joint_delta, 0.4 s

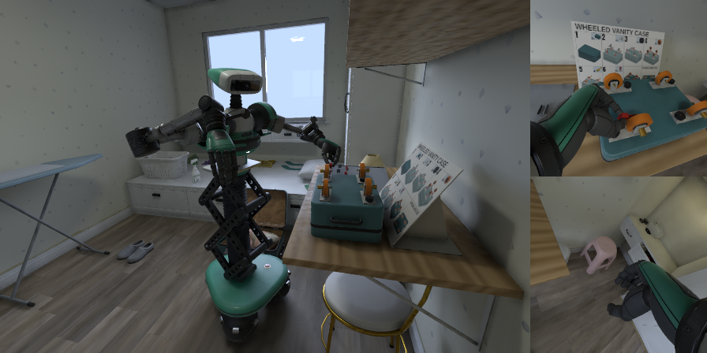R joints 132 98 -106 115 -114 87 -131, 423 -490 1116, 1 1 -100, 82 -57 0, 42, tips 15 18 125, 21 75 125, 4 76 125, -12 76 122, -28 78 109. L joints 66 42 -64 117 34 -68 110, 538 10 1046, 24 -66 -71, -92 -38 4, 0, tips 15 -36 124, 16 -56 125, 7 -45 63, -10 -43 56, -22 -42 51. Torso joints 287. Base. Camera 926 -1003 1336, -56 77 -30, 81 58 -4

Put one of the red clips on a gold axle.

R500500500500500500500501t500500499i500500500m500500500r500500500l500500500 L601406473424574331405500t501483494i503517493m500500500r500500500l501501501 B500500500
